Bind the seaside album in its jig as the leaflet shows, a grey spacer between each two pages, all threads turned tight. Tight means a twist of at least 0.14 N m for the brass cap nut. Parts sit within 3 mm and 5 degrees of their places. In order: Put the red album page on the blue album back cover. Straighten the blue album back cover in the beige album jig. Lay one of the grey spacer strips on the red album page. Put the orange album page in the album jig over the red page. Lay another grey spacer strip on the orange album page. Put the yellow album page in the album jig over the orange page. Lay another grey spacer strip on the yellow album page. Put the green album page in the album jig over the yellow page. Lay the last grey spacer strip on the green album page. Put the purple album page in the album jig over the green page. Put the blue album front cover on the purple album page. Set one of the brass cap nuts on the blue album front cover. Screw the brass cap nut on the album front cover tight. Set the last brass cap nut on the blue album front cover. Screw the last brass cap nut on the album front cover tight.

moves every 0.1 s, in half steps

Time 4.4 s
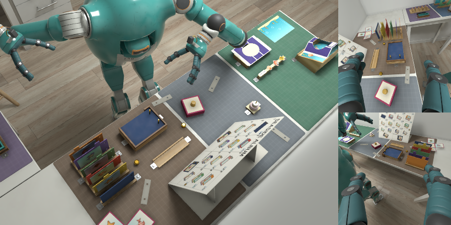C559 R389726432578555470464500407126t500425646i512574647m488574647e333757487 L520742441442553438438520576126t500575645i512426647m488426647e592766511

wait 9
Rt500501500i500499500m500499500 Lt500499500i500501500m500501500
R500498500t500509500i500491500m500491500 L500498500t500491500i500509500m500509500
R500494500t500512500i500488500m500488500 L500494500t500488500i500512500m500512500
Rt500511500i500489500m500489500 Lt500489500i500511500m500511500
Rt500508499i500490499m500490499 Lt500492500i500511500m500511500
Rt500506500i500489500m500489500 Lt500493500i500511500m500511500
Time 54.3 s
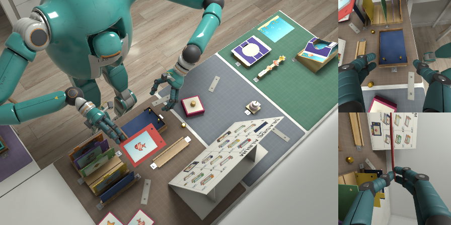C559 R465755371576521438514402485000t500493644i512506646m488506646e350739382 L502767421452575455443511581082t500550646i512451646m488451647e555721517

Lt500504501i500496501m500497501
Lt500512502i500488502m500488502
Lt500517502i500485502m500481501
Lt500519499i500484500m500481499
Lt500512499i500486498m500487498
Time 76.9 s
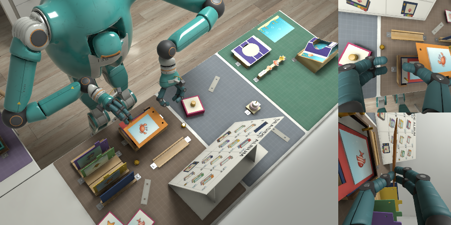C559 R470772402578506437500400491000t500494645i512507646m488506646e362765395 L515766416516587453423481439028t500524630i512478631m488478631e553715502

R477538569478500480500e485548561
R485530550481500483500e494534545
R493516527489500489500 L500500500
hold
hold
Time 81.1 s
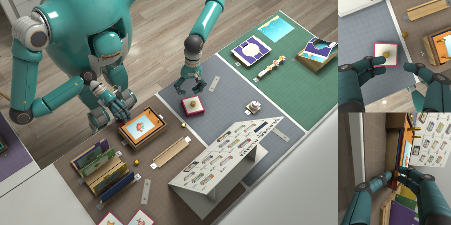C559 R465791412569543441539410479013t500485645i512515646m488514646e364773403 L536774437503594467404494474034t500526630i512475631m488475631e557709525

R473500523i500499501m500501501 L560522554517534496500
R474498521499500497500t500501500 L560520554517534496500
R480484511493500486500t500501500i500499500m500499500e477498508 L559522555517536496500e497484532
R487468501486500477500e473490502 L559522555515536495500
R490464493486500472500e470488500 L560520554515534495500
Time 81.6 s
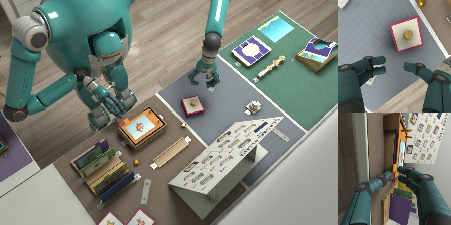C559 R460786415573531439528405485012t500485645i512514647m488514647e357773406 L552780452498598481400499506034t500526630i512475631m488475631e556705535

R489464491486500472500e470486500 L560520554518534494500
R488466488486500470500e471484496 L558524553518536494500
R491460481486498470500e476480490 L558522553515536495500
R505458457494498484500e490470467 L558528553515534495500
R522456429505500498500e508458445 L553534549515530495500
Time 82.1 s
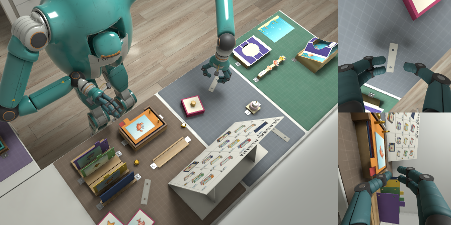C559 R458777409577510438508401494012t500485645i512514647m488514647e351768403 L566786465498600495406500534034t500526630i512475631m488475631e556705539

R536458411510502507500e522446433 L537542531510520496500
R539464408512502512500e527440431 L517552516505512498500
R536462411517500516500e527428431 L507534505
R529462417523500518500e523418431 L501514503
R518460432526502522500e518418442
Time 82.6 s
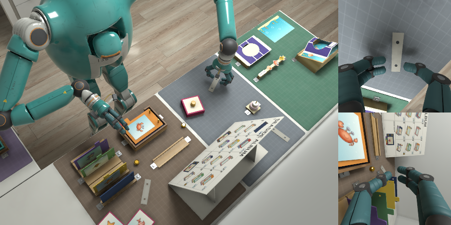C559 R468765384575530441520405478012t500485645i512514647m488514647e357750384 L571795470500600500410500544034t500526630i512475631m488475631e556709538

R508466449527502524500e515420454
R500470465527500524500e510418461
R492474473529500523500
R490474478529502523500
R488472482528502525500
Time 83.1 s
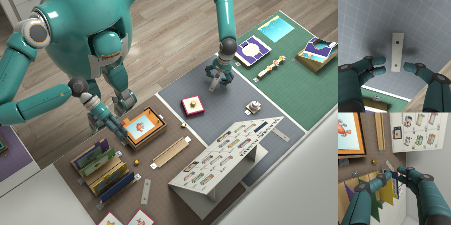C559 R467757376565559451539420456012t500485645i512514647m488514647e360729374 L571794470500600500410500543034t500526630i512475631m488475631e556709538

R483474489528500525500
R480476491527500522500
R484480491523500518500
R493484491518500514500
R498492495509500508500
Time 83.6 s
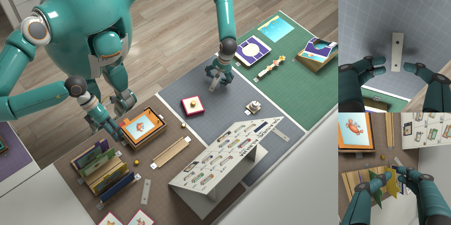C559 R463752373553577465552438442012t500485645i512514647m488514647e360715372 L571794470500600500410500543034t500526630i512475631m488475631e556709538

R499498497
hold
R500500500
L498502499
L492512494
L485524489
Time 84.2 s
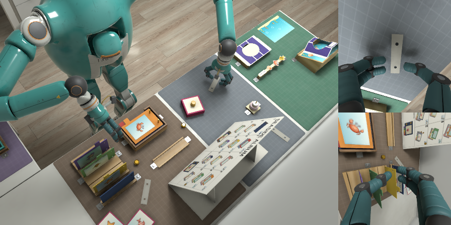C559 R463752373553578465552438441012t500485645i512514647m488514647e361715372 L570796469500600500410500543034t500526630i512475631m488475631e556709537

L487526490
L493524495
L498520499
L498518499
hold
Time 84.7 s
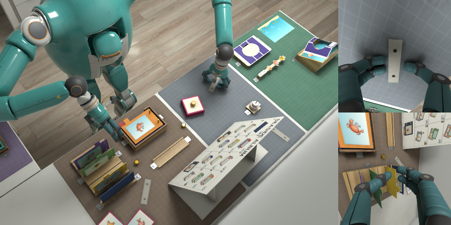C559 R463752373553577465552438441012t500485645i512514647m488514647e361715372 L569801468500600500410500543033t500526630i512476631m488476630e556713535

hold
Li500499500
Lm500499500
Lt500494500i500504500m500504500
hold
Li500505501m500505501
Li500505500m500505500
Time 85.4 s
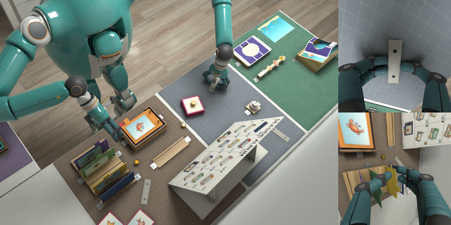C559 R463752373553578465552438441012t500485645i512514647m488514647e361715372 L569802468500600500410500543024t500521630i512480630m488480630e556713535

Lt500498500i500505500m500505500
Lt500498500i500505500m500505500
Lt500497500i500505500m500505500
Lt500501500i500500501m500500501
Lt500499498i500501499m500501499
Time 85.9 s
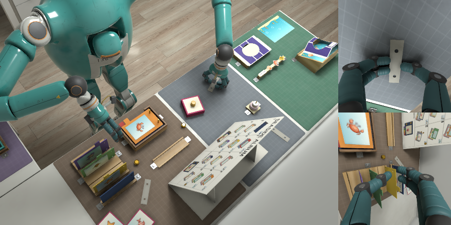C559 R463752373553577465552438441012t500485645i512514647m488514647e361715372 L569801468500600500410500543019t500520630i512484631m488484631e556713535

Lt500498498
hold
Lt500496499i500502500m500503500
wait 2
L502496501t500497499i500503499m500503499
L502488501
L500482500t500496499m500503499
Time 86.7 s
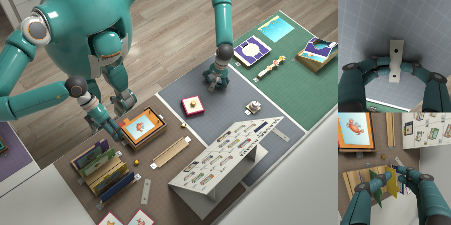C559 R463752373553578465552438441012t500485645i512514647m488514647e361715372 L569801468500600500410500543018t500519629i512484630m488484630e556712536

L498476499t500495498i500504499m500504499
L500466500
L497456497500498500500
L480448485502490501500t500493497i500506498m500506498
L459448468502482501500
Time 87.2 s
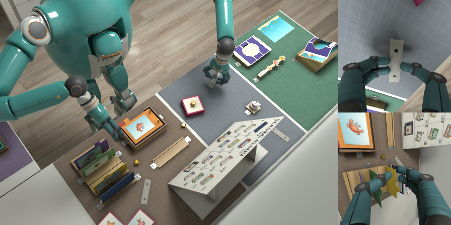C559 R463752373553577465552438441012t500485645i512514647m488514647e361715372 L568792468500600500409500542018t500519630i512484631m488484631e556708537

L438464452500472500500
L425484442500464500500
L420492438502462501500t500492496i500506497m500506497
L418492437502462501500
L418492437500462500500e497508431
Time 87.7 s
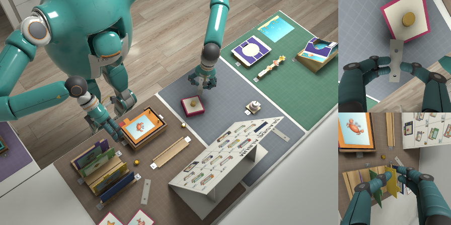C559 R463752373553578465552438441012t500485645i512514647m488514647e361715372 L547785452499600500401499511017t500519630i512485631m488485631e557709524

L417492439500462500500e494506428
L417492439500462500500
R500502500502500501500 L418494437500462500500
L420490438500460500500
L418490437500460500500
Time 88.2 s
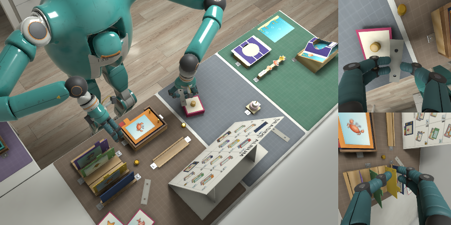C559 R463752373552578466552439441012t500485645i512514647m488514647e361715372 L525782435499600500403499475017t500519630i512485631m488485631e553712503

L418492437500462500500
L418492437500462500500
L421494440500462500500
L425494442499464502500
L434494450499470502500
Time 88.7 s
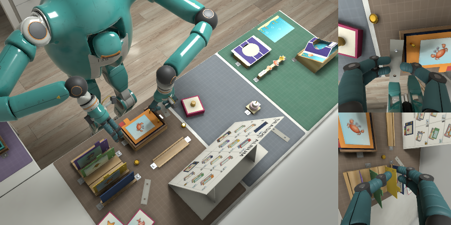C559 R463752373552578466553439441012t500485645i512514647m488514647e361715372 L504781418499600500417499444017t500519630i512485631m488485631e543715482

L447494460500476500500
L470496479498486499500
hold
L500500500
L502502501500500500500
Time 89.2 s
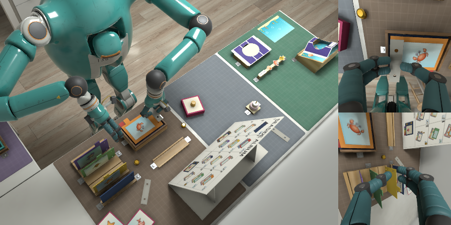C559 R463752373552578466553439441012t500485645i512514647m488514647e361715372 L496780413499600499424499434017t500519630i512485631m488485631e538715475

R499500497
R495502481508500508500 L500500500
R492506462517502516500
R491508449524502521500
R489510443527500522500
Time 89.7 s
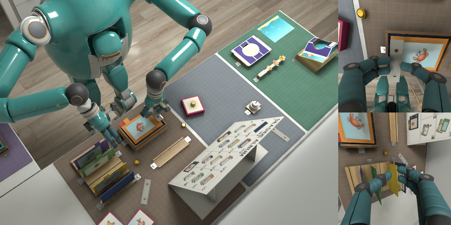C559 R462754366544586474557451435012t500485645i512514647m488514647e362713371 L496780413499600499424499434017t500519630i512485631m488485631e538715475

R488510441529498523500
R489510439528500525500
R489510439527500524500
R489510439527500524500
R488512441527500524500
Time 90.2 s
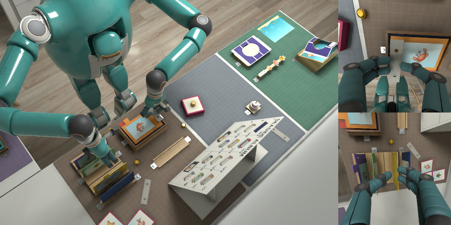C559 R458757350523597499566483426012t500485645i512514647m488514647e373713369 L496780413499600499424499434017t500519630i512485631m488485631e538715475

R489514443526500522500
R492528457519502517500
R494538473511502511500
R495528487504500506500
hold
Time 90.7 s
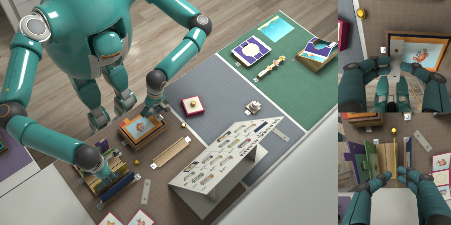C559 R456764341510598514567504426012t500485645i512514647m488514647e384715368 L496780413499600499424499435017t500519630i512485631m488485631e538715475

hold
hold
R498518499 L503506499
R496532498 L503512499
R496536498 L503516499
